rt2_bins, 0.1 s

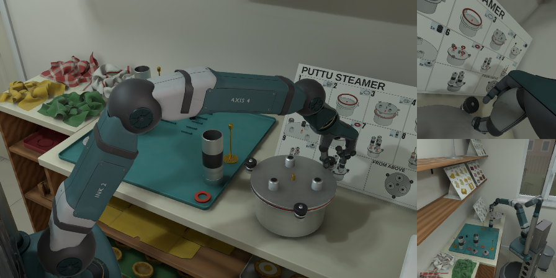R 699 -48 140, 0 0 -100, 100 -10 0, 19, tips 15 23 124, 15 70 125, 6 43 74. Base. Camera 60 -690 781, 35 75 -56, 90 -43 -2

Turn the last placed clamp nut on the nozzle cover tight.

0 127 131 128 128 128 130 205 128 128 128 128 129 128 128 128 128 128 128 128
